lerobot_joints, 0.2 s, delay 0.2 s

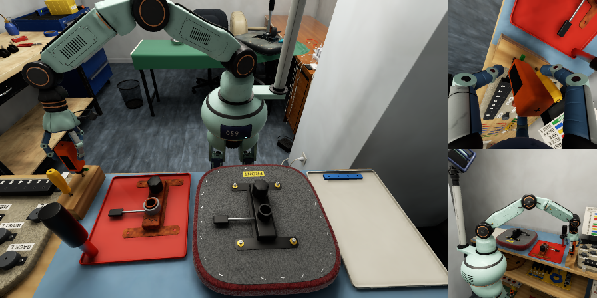R joints 64 50 68 23 55 -75, 344 -571 179, 27 -1 -96, 96 -2 27, 70, tips 0 -43 146, 37 22 147, -37 21 147. Torso joints 312. Base. Camera 866 -80 679, -73 2 -68, 2 100 1
{"j1.pos": 63.8, "j2.pos": 49.9, "j3.pos": 67.8, "j4.pos": 22.8, "j5.pos": 54.7, "j6.pos": -74.8, "grip.pos": 49, "thumb_x.pos": 0.0, "thumb_y.pos": -43.1, "thumb_z.pos": 146.5, "index_x.pos": 37.2, "index_y.pos": 21.6, "index_z.pos": 146.5, "middle_x.pos": -37.0, "middle_y.pos": 21.1, "middle_z.pos": 146.7, "t1.pos": 312.2, "forward.pos": 0.0, "left.pos": 0.0, "turn_left.pos": 0.0}

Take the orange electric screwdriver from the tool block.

{"j1.pos": 63.1, "j2.pos": 51.9, "j3.pos": 67.9, "j4.pos": 23.3, "j5.pos": 52.3, "j6.pos": -75.3, "grip.pos": 49, "thumb_x.pos": 0.0, "thumb_y.pos": -42.9, "thumb_z.pos": 146.9, "index_x.pos": 37.4, "index_y.pos": 21.9, "index_z.pos": 146.6, "middle_x.pos": -37.3, "middle_y.pos": 21.2, "middle_z.pos": 146.7, "t1.pos": 312.2, "forward.pos": 0.0, "left.pos": -0.1, "turn_left.pos": 0.0}
